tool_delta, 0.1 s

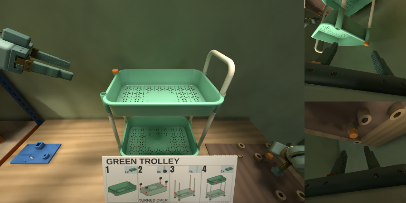R 583 511 276, 47 72 51, -73 0 68, 43. L -244 128 312, 68 58 45, -55 0 84, 84. Base. Head 0 38. Camera 1417, 0 61 79, 100 0 0

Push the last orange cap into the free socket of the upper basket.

R504501505500500500500 L500500500 B500500500
